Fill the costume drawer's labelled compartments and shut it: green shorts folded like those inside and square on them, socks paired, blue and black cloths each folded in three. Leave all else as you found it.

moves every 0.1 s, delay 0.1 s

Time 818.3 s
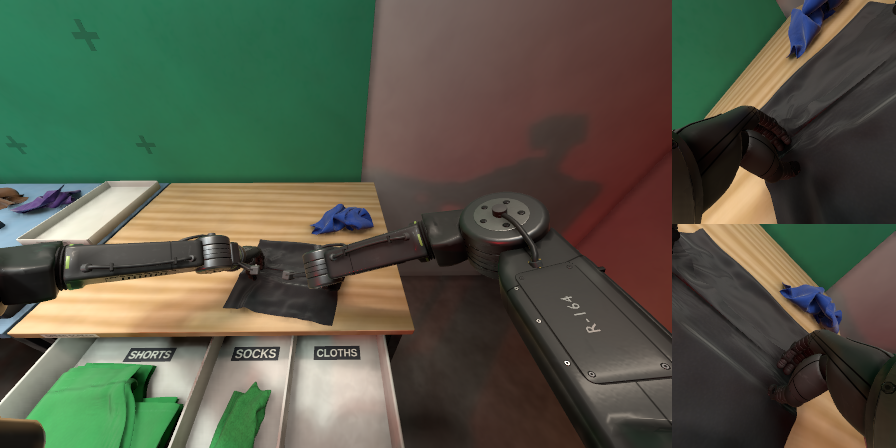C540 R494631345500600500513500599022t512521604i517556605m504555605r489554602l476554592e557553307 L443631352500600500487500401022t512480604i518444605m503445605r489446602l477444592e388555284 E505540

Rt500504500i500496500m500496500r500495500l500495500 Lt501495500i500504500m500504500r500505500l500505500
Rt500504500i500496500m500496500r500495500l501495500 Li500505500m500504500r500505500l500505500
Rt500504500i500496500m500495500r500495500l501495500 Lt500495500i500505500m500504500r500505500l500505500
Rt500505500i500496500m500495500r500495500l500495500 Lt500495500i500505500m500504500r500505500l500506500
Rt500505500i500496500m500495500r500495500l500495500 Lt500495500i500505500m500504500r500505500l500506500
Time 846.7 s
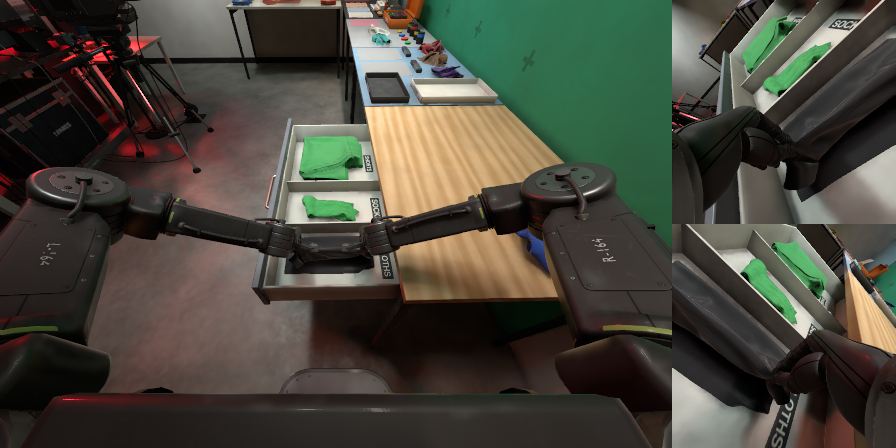C552 R521649341500600493496507600000t513535604i518542605m503540605r490538602l476540592e584560307 L471648339500600493504493400000t516462604i520453607m503462605r489462602l476460592e411560302 E500552

R501513488497500500500e496505501 L501514488497500500500
R501514488497500500500 L501514488497500500500e500512498
R500513488 L500513488497500500500e497517495
R500512490498500500500 L500512490e496515495
R500510493498500500500 L500510493498500500500
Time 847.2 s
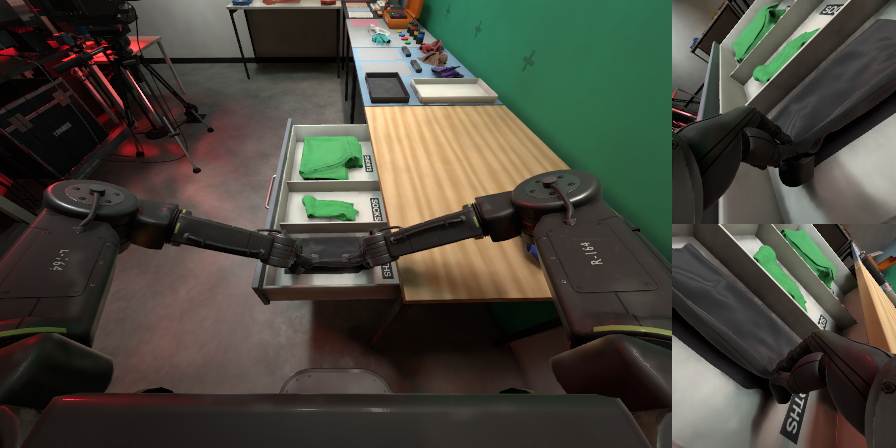C552 R522655336500599488496512599000t513535604i518542606m503540605r490538602l476540592e583563307 L471655334500599488504488401000t516462604i520453607m503462605r489462602l476460592e411565301 E500552

R500510495 L500510495
R500509495499500500500 L500509496
R500506497 L500506497
hold
hold
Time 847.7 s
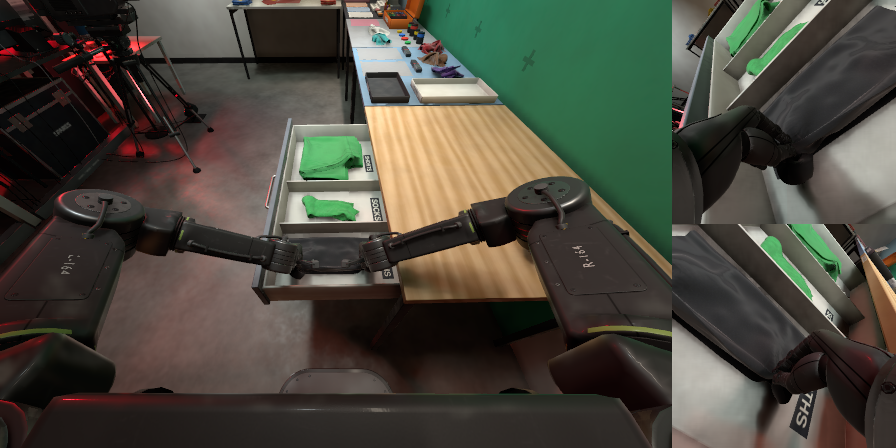C552 R522659334500599486497514599000t513535604i518542606m503540605r490538602l476540592e582566306 L471659332500599486504486401000t516462604i520453607m503462605r489462602l476460592e411568300 E500552

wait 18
R500501498 L500501498
R500502498e502506498 L500502498
R500502498e503507497 L500502498
hold
hold
hold
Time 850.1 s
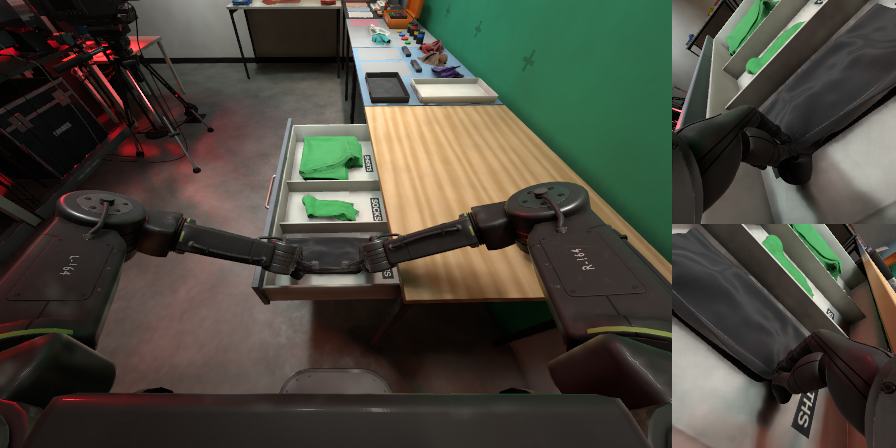C552 R522660334501599487497513599000t513535604i518542606m503540605r490538602l476540592e583568306 L471660332500599486504486401000t516461604i520453607m503462605r489462602l476460592e411569300 E500552

hold
Rt505536477i497478488m501489493r500501500 Lt502466477i495529486m501508495r500499500
Rt502521488i498491495m500499497r499507501l498506501 Lt500481489i497516493m500498498r499492501l498493501
Rt500496499i499509500m500510499r499517502l498517501 Lt497507499i498497499m500484501r498481501l498483501
Rt499481500i500518500m500521501r499521501l500523500 Lt496522501i499485499m500476501r500478500l500476500
Rt499476501i501518499m501519500r500515499l502517499 Lt496526501i498483499m500479500r501486499l502483499
Rt499481501i501515499m501516500r501507498 Lt498520501i499486499r502492499
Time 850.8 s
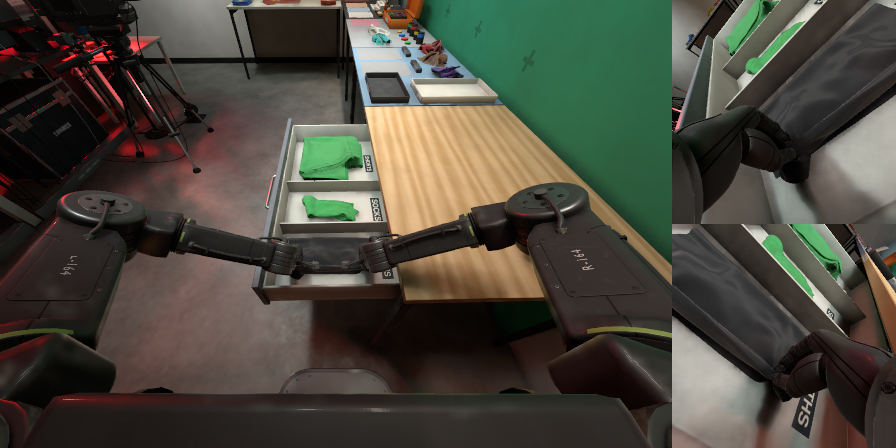C552 R522660334500599487496514599006t513532603i517551606m503550605r489553604l475555593e583568306 L471660332500599486504486401006t514467603i518449606m503448605r488446603l474444593e411569300 E500552

Rt500493501i500506500m500506500r501506499l501504499 Lt500507500i500495499m500496500r501495500l501497499
Ri500501500 Li500500499
Rt500501500i500499500r500503500 Li500501500
Ri500499500 Lt500499500
Ri500499500
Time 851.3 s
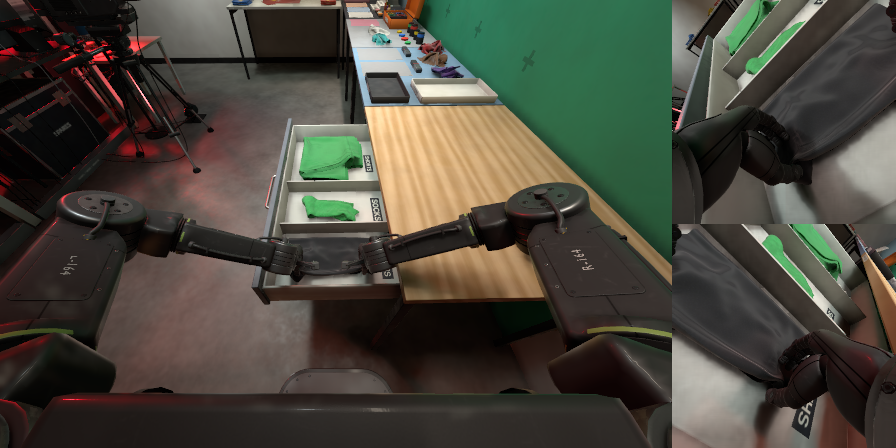C552 R522660334500599486496514599036t512515604i518563605m503564605r489564602l477565591e583568306 L471660332500599486504486401035t513485604i517437605m503437605r490436603l477435592e411569300 E500552

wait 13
R501493499 L500493499
R501486499 L500486499
R500481499 L500481500
R500480499 L501480499
R500480499 L501480499
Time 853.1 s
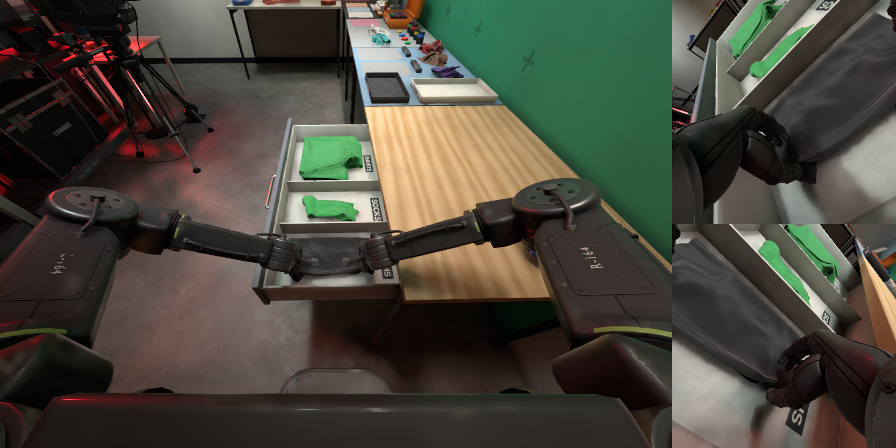C552 R522655334500599487497513599036t512515604i518563605m503564605r489564602l477565591e584566305 L471655332501599487504487401035t513485604i517437605m503437605r490436603l477435592e410567300 E500552

R500479500e503484501 L500479499e496485501
R501471500501500500500e506480500 L498471500501500500500e493482499
R503462500503500500500e510475498 L496462500503500500500e490477497
R505456499504500500500e513473496 L496456499504500500500e486475494
R505454499504500500500 L496454499504500500500e488474494
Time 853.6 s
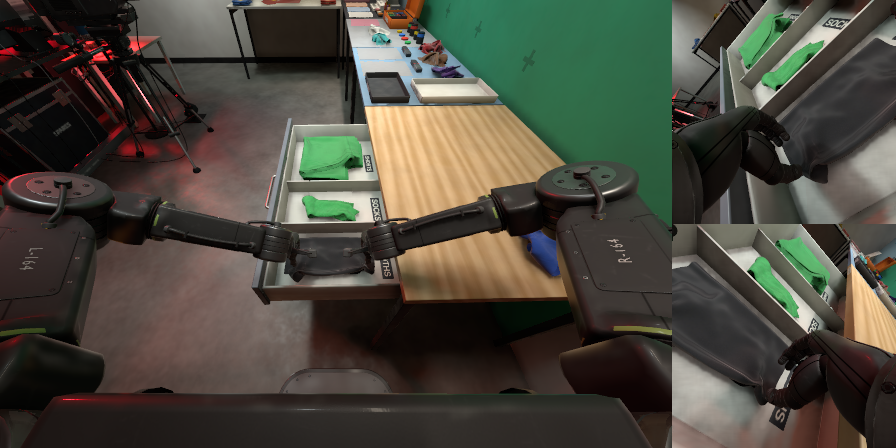C552 R522642334500599489496511599036t512515604i518563605m503564605r489564602l477565591e587558305 L470642332501599489504489401035t513485604i517437605m503437605r490436603l477435592e406560299 E500552

R505454500504500500500 L496454500504500500500e488475493
R504457500504500500500 L496457500504500501500
R502470500 L497471499
L499486499
L500496500501500500500
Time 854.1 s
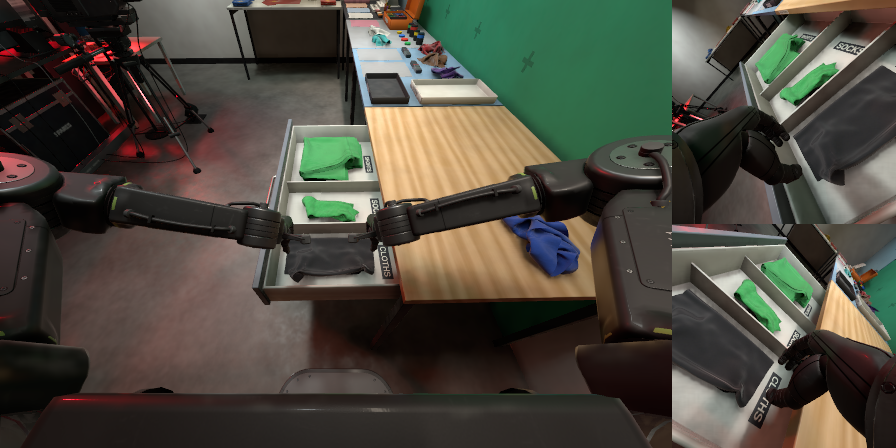C552 R524625334500600495497505600036t512515604i518563605m503564605r489564602l477565591e593547303 L469625332500600494504494400035t513485604i517437605m503437605r490436603l477435592e401550296 E500552

hold
hold
R501516497497500500500t500502500i500498500m500497500r500498500l500497500 L501517495496500500500t500498500i500503500m500503500r500503500l500502500
R503533495494500500500t501507499i500496500m500498500 L503534492493500500500t500493499m500502499e509514507
R504546495491500500500t500502500i500498500m500498500r500498500 L504545491491500500500t500498500i500502500m500502500
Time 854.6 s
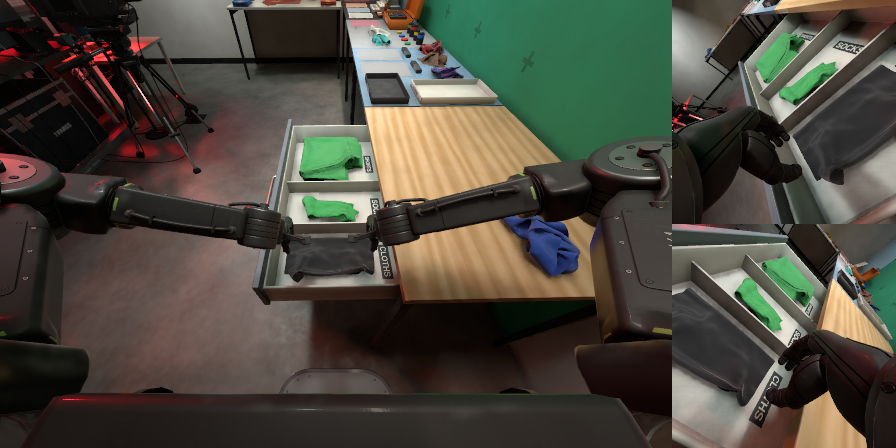C552 R524628334500600492496508600033t512516604i518562605m503562605r489563602l477564591e593548303 L469628332500600492504492400032t513484604i517438605m503438605r490438603l476436592e401550296 E500552

R503546496491500500500t500508499i500496500m500498500e490524505 L505545491491500499500t501493499i500504499m500502500
R502539496t500499501i500501500m500499500e491521504 L503539493t500502501i501500500m500500501
R501531497i500501500e492518503 L501531495t500502500i500499500
R501525498 L500526498
R500524499500500500500t500498500 L500524499500500500500
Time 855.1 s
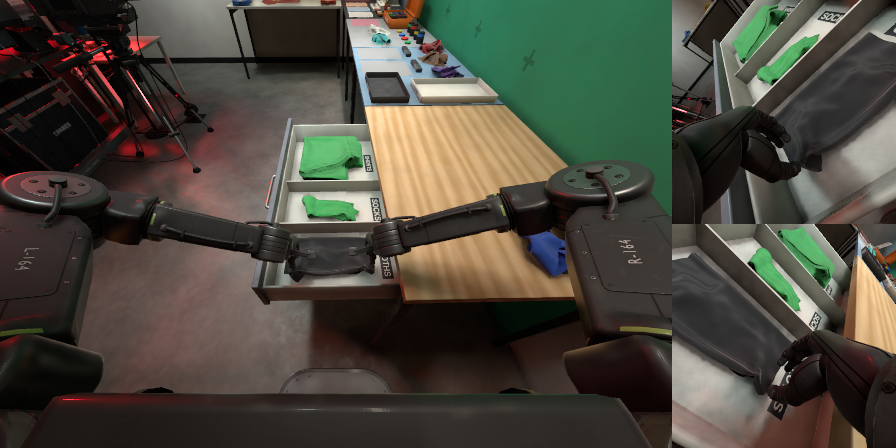C552 R525645332500599483497517598029t513519605i518561605m503560605r489561602l477563591e590557304 L470645328501599483504483402029t513481604i518440605m503439606r490439603l476437592e406559299 E500552

R500524500 L500524500
R500523499 L500522499
R500515499 L500515498
hold
L500501499
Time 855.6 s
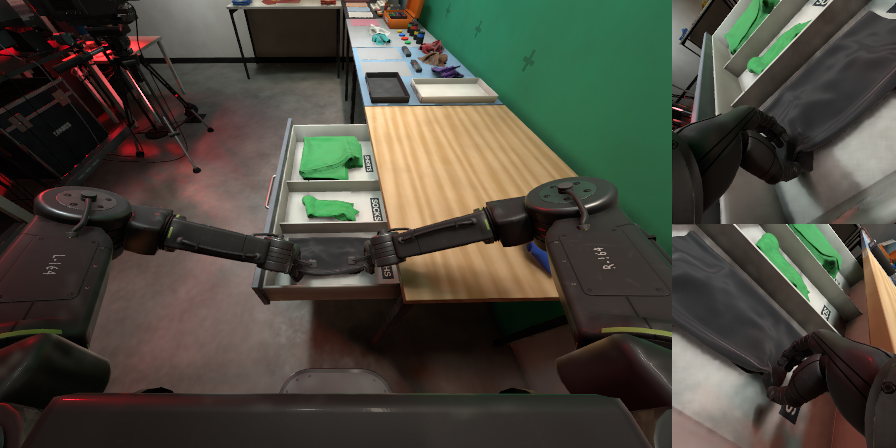C552 R525655332501598483497517598030t513518605i518561605m503560605r489561602l477563591e587564304 L470655328501598482504482402030t513482604i517439605m503439606r490439603l476437592e408566299 E500552

hold
hold
R500504499 L500503500
R500508499 L500508499
R500511499 L500511499e505505502
R500510499 L500511498
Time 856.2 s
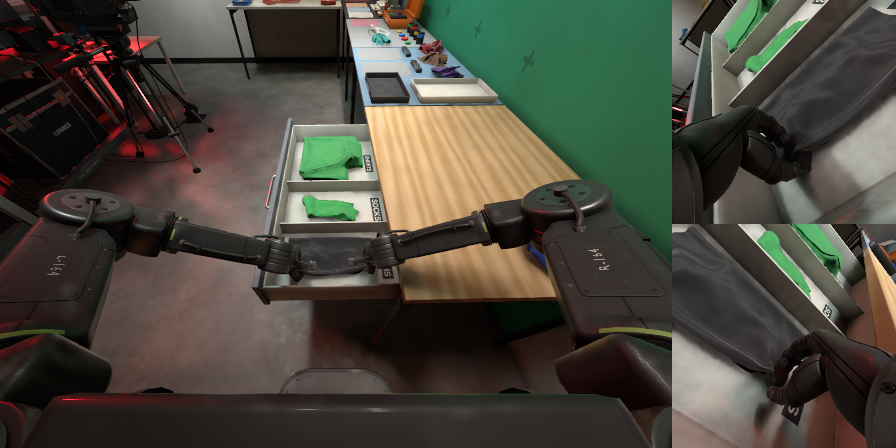C552 R525657332500599483497517598030t513518605i518561605m503560605r489561602l477563591e587566304 L470656328501598483504483402030t513482604i517439605m503439606r490439603l476437592e408567299 E500552

R500507499
L500503499
hold
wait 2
Rt500505500i500495500m500495500r500495500l500494500 Lt500496500i500504500m500506499r500506500l500505500
hold
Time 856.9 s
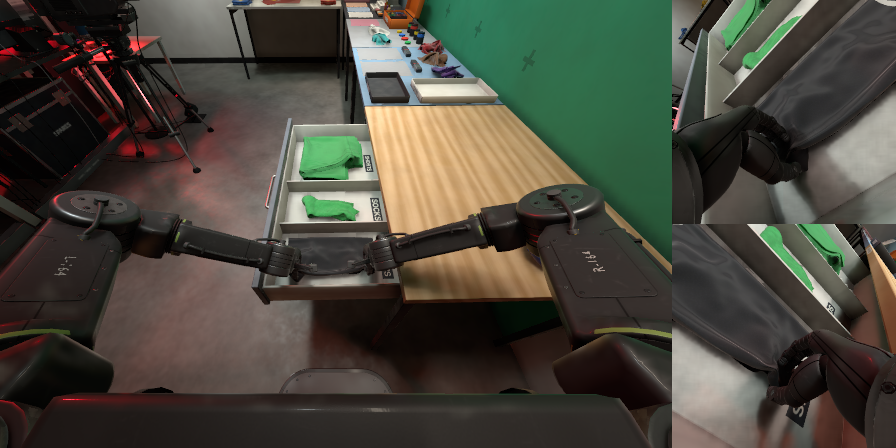C552 R525659332500599483497517598030t513518605i518561605m503560605r489561602l477563591e586568304 L470659328501598483504483402030t513482604i517439605m503439606r490439603l476437592e409568300 E500552

Rt500505500i500495500m500495500r500495500l500494500 Lt500496500i500504500m500506500r500506500l500505500
Rt500505500i500495500m500495500r500495500l500495500 Lt500497500i500505500m500504500r500506500l500505500
Rt500504500i500495500m500495500r500495500l501495500 Lt500497500m500505500r500506500l500505500
Rt500504500i500495500m500495500r500495500l501495500 Lt500497500i500505500m500505500r500506500l501505500
Rt500505500i500495500m500495500r500495500l500495500 Lt500497500i500505500m500505500r500506499l501505500
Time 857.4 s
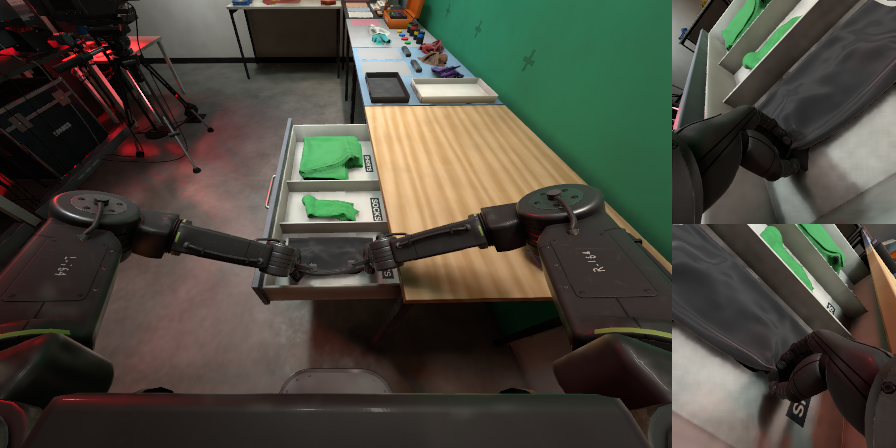C552 R525659332500599483497517598015t513525605i518553605m503552605r489553602l477553591e586568304 L470659328501598483504483402017t513477604i517446605m503447605r490449603l476445592e409568300 E500552

Rt500505500i500495500m500495500r500495500l500496500 Lt500496500i500505500m500505500r500506499l500505500
Rt500505500i500494500m500495500r500494500l500496500 Lt500496500i500505500m500505500r500506500l500505500
Rt500505500i500494500m500495500r500494500l500496500 Lt500496500i500505500m500505500l500505500
Rt500505500i500494500m500495500r500494500l500496500 Lt500496500i500505500m500505500r500505500l500505500
Rt500505500i500494499m500495500r500494500l500495500 Lt500496500i500506500m500505500r500504500l500505500
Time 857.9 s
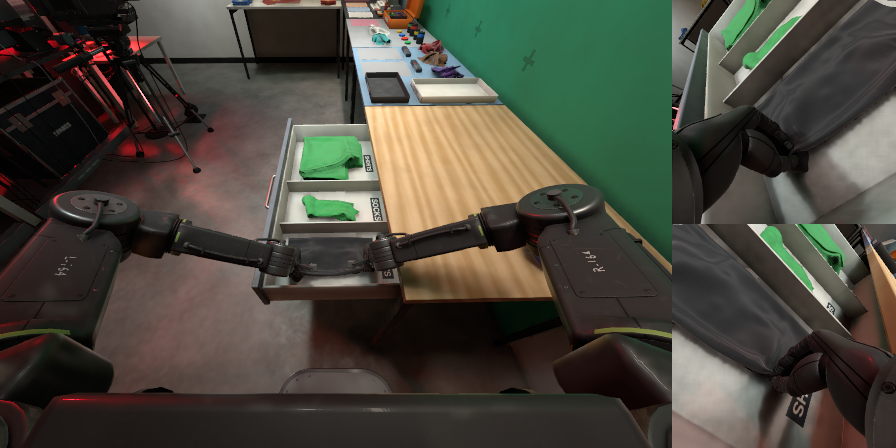C552 R525659332500599483497517598001t513532605i518545606m503545606r489545603l477547591e586568304 L470659328501598483504483402004t513472604i517453606m503455605r490457602l477453592e409568300 E500552

Rt500507500i500493498m500494500r500495500l500495500 Lt500496500i500506499m500505500l500505500
Rt500509499l500496500 Lt500495500i500506498l500504500
Rt502519493i498489496m501494497 Lt500494500
Rt505537483i496481491m501489494 Lm500502499
Rt507547472i495475486m502485491 Lt501483493i499509496m501506497
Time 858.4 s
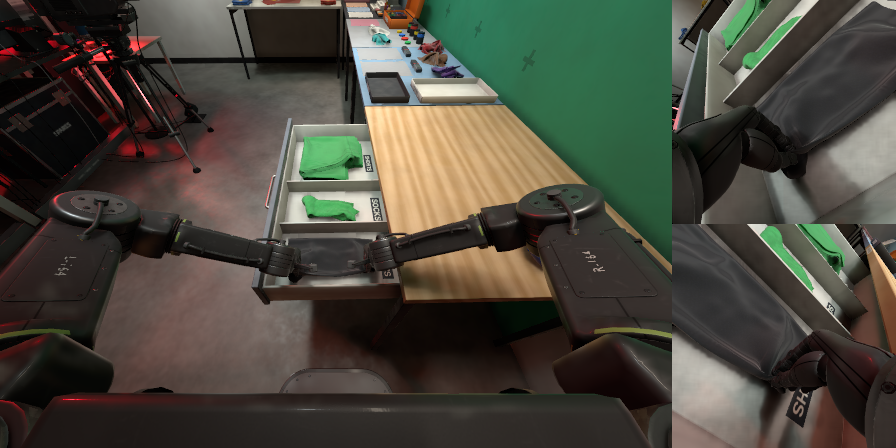C552 R525659332500599483497517598000t512533606i519542606m503541607r489538603l476540592e586568304 L470659328501598483504483402000t513469605i518458605m503460606r490461602l476459592e409568300 E500552

Ri496476486 Lt504468483i498518491m501510494
Lt506459473i496524487m502513492
Rt507543473 Lt506460474
Rm502487492
hold
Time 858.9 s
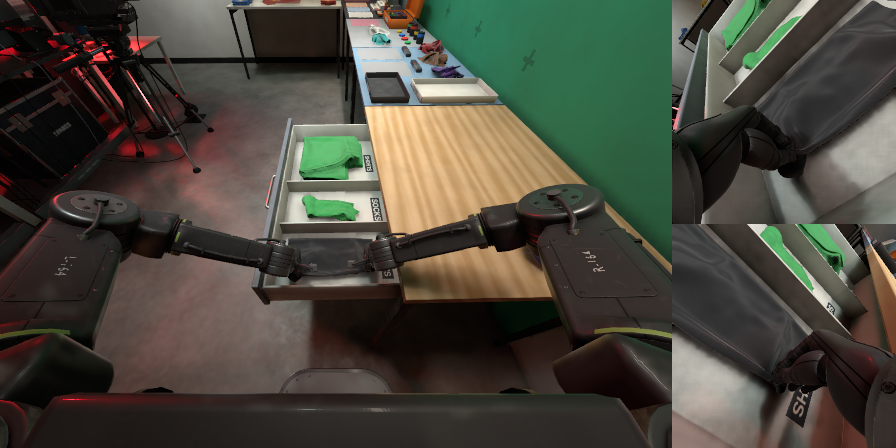C552 R525659332500598483497517598000t512537605i518541605m503539606r489538603l476540592e586568304 L470659328501598483504483402000t513465604i519456606m503461605r490461602l477460592e409568300 E500552

hold
hold
hold
Lt506464476
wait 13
R501498500 L500498499
R500493501501500500500e499493502 L500493502501500500500
R500487502502500500500 L500487505502500500500
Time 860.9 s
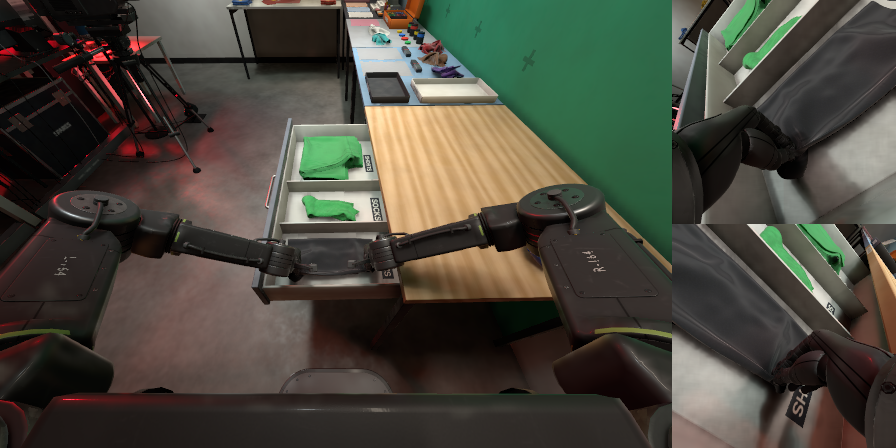C552 R525659332500599483497517598000t512537605i518541605m503539606r489538603l476540592e586568304 L470659328501598483504483402000t512464604i519457606m503461606r490461602l477460592e409568300 E500552

R500483503503500500500 L500482507503500500500
R500482504503500500500 L500481507503500500500
R500482506504500500500 L500482508504500500500
R500483509505500500500 L500483509505500501500
R500484510505500500500 L500484510505500501500
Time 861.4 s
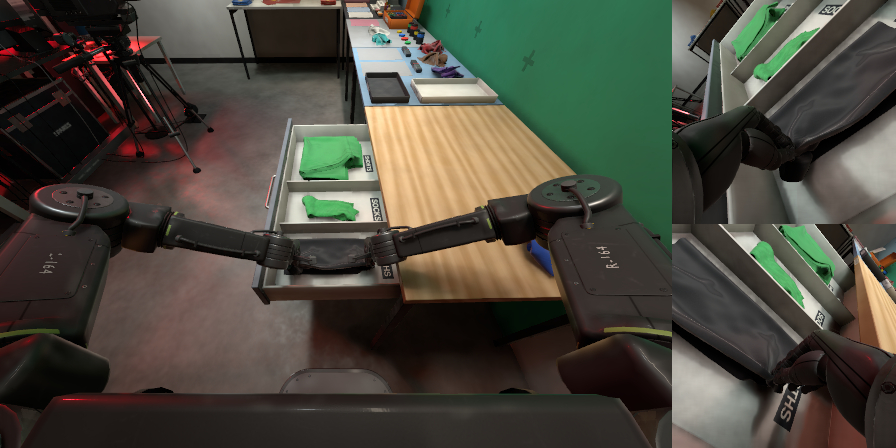C552 R525652335500599488497512599000t512537605i518541605m503539606r489538603l476540592e588563304 L470652332501599488504488401000t513464604i519457606m503461606r490461602l477460592e408565299 E500552

R500484510505500500500 L500484510505500500500e499491501
R500483510506500500500 L500484510506500500500e499491501
R499484510506500500500 L499484510506500500500
R499484510506500500500 L499484511506500500500
R500484511506500500500e500492501 L500484511505500500500
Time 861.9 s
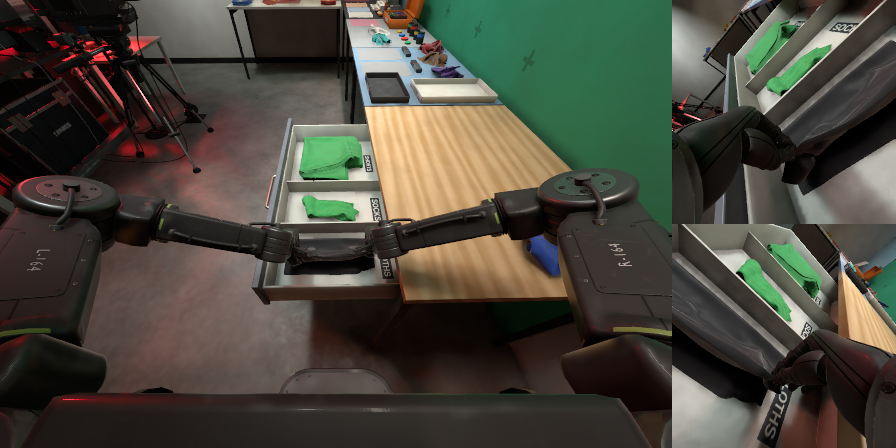C552 R525645340500600496497504600000t512537605i518541605m503539606r489538603l476540592e589560304 L470645337500600496504496400000t513464604i519457606m503462605r490461602l477460592e407561300 E500552

R500485512506500500500e500492501 L500486511506500500500
R500487513505500500500e500493501 L500486512506500500500
R499487513505500500500e499495501 L500487513506500501500
R499487514506500500500e499496501 L500487514506500501500
R500487513506500501500e499494501 L500487514506500500500
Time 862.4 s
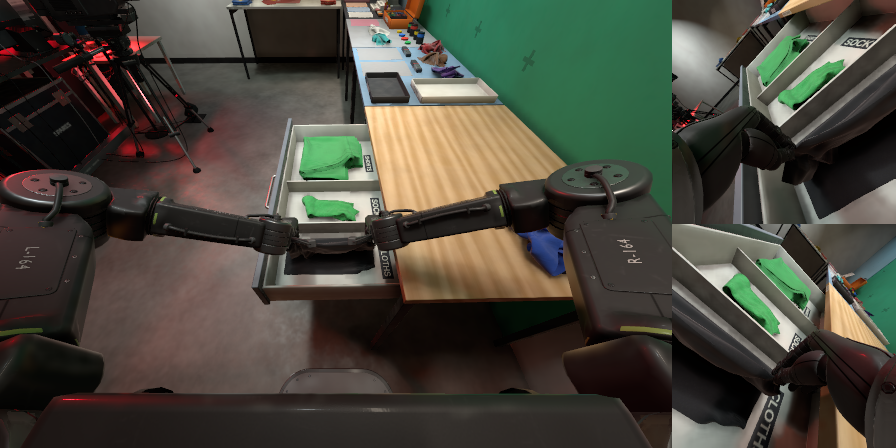C552 R525639346500600504496496600000t512537605i518541605m503539606r489538603l476540592e589557304 L470639343500600505504505400000t513464604i519457606m503462605r490461602l477460592e406559300 E500552

R500487514506500501500e501496500 L499487514506500500500
R500487514506500500500e499495501 L499487514505500500500
R500487514506500500500e498497501 L499487514506500500500
R499489514506500500500 L500489515506500500500
R499490515506500500500 L500490515506500500500
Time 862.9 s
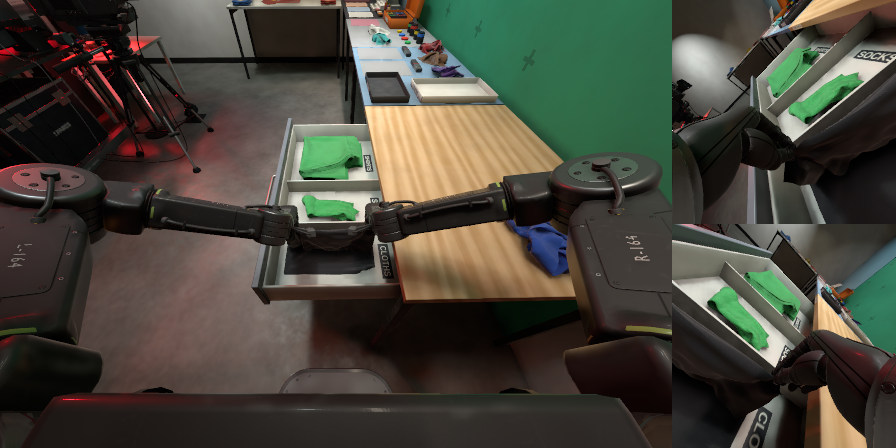C552 R524633354499599514496486599000t512537605i518541605m503539606r489538603l476540592e589555305 L469633351500599514504514401000t513464604i519457606m503462605r490461602l477460592e406557300 E500552

R499492516507500500500 L500492516506500500500
R500491517507500500500 L499491516507500501500
R500491516507500500500 L499491516507500501500
R500491515506500500500 L500492515507500500500e505499503
R500494510505500500500 L500494510
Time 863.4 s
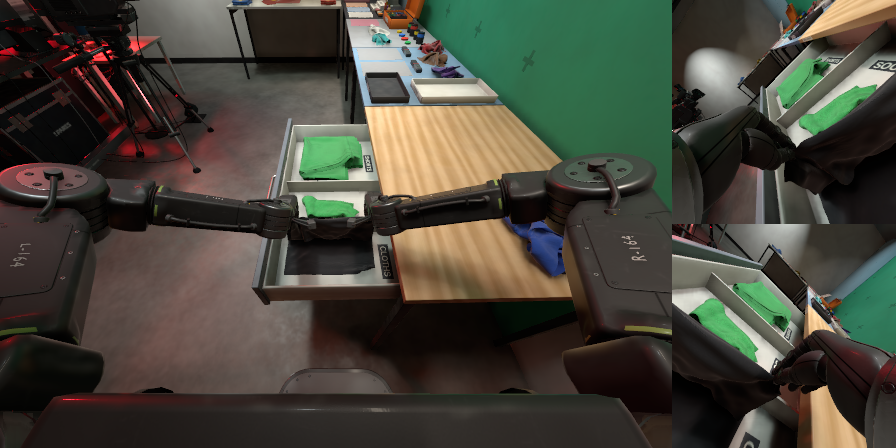C552 R524629361500597523496477597000t512537605i518541605m503539606r489538603l476540592e588555305 L469629359499597523504523403000t513464604i519457606m503462605r490461602l477460592e407557300 E500552

hold
hold
hold
hold
hold
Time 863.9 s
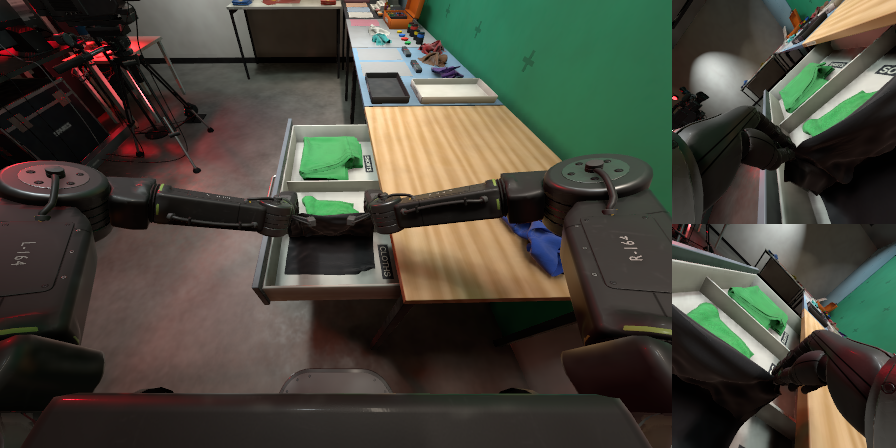C552 R524628364499596526496474596000t512537605i518541605m503539606r489538603l476540592e587556305 L469628361499597526504526403000t513464604i519457606m503462605r490461602l477460592e408556301 E500552

hold
hold
hold
hold
hold
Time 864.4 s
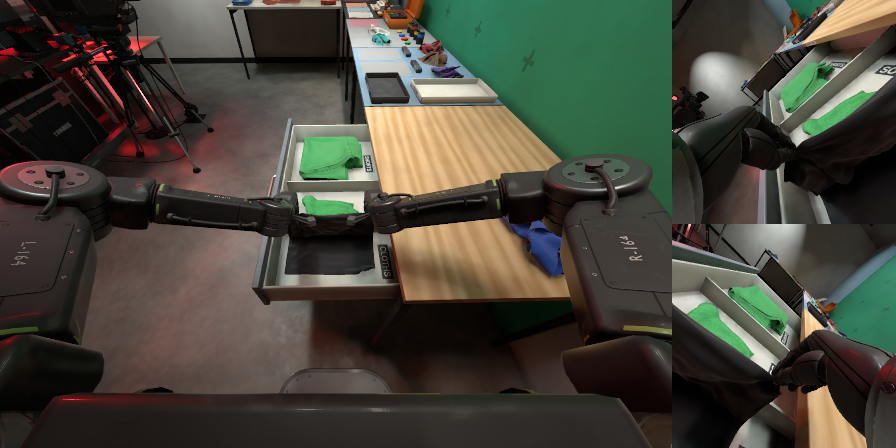C552 R524628364499596526496474596000t512537605i518541605m503539606r489538603l476540592e587556305 L469628361499597526504526403000t513464604i519457606m503462605r490461602l477460592e408556301 E500552

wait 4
R501501504501499501500 L499501504502502500500
R501503508503497501500 L499503508504504500500
R501504511504496500500 L498504511505505500500
R501504511505496500500 L498504512505506500500
R501504511505496500500 L497504512505506500500
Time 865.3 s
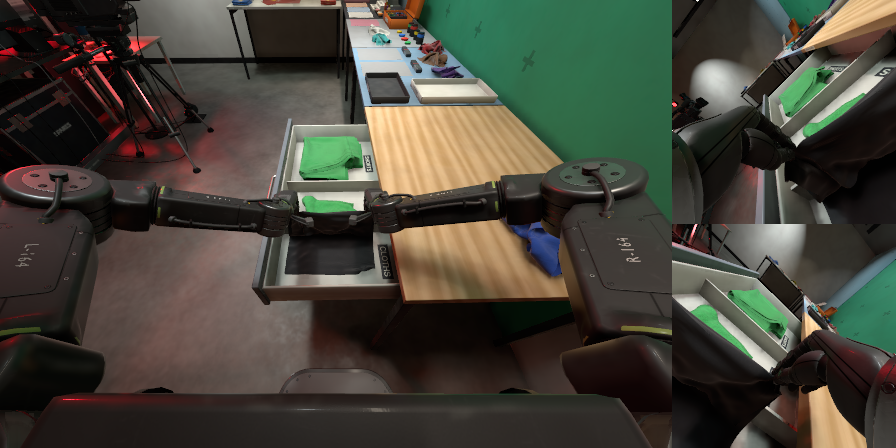C552 R524630367498596529493471595000t512537605i518541605m503539606r489538603l476540592e588557305 L468630364501595530500530405000t513464604i519457606m503462605r490461602l477460592e408557300 E500552

R501504510505497501500 L497504510504505500500
R501505505e497505501 L498505504503503500500
R500505497 L499505497
R500505491499499500500 L500504491500501500500
R500504487498499500500 L500504487498500500500
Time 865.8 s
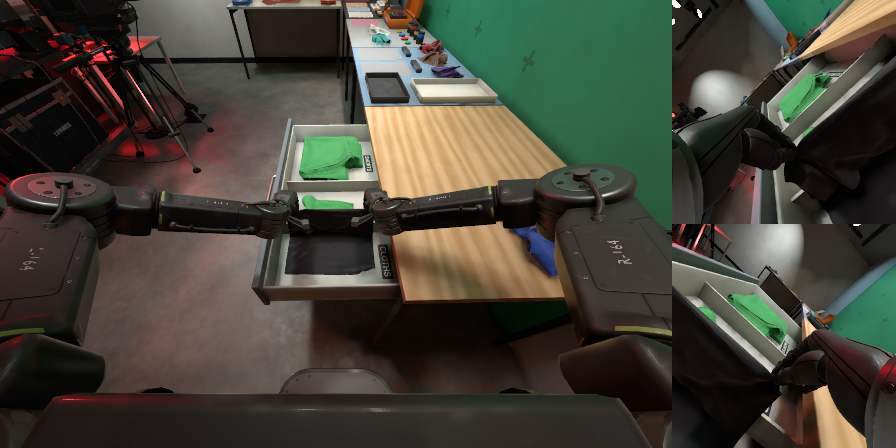C552 R524632369496594534490466593000t512537605i519541605m503539606r489538603l476540592e587559305 L468632367502594534494534406000t513464604i519457606m503462605r490461602l477460592e407560299 E500552

R501504486497500499500 L500503486497500500500
R501503486497500499500 L501504486496500501500e499497500
R501503486496500500500 L501503486496500501500e500495501
R500503486496500500500 L501503486496500500500
R500505486495500500500 L501504485496500500500
